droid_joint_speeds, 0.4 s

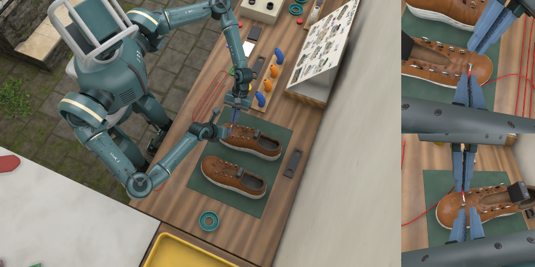R joints 75 25 -91 101 -123 46 -13, 490 64 106, 36 57 -74, 90 0 44, 8. L joints 95 46 -115 96 -64 42 -57, 494 129 95, 9 -54 -84, -99 0 -10, 5. Torso joints 397. Base. Camera 676 -530 1392, -20 38 -90, 90 43 -2

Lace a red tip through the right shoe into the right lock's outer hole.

[-0.12, 0.02, -0.03, 0.05, -0.31, -0.04, 0.12, 0.92, -0.08, 0.00, 0.00, -0.04, -0.02, -0.04, -0.06, 1.00, 0.000, 0.000, 0.000, 0.000]
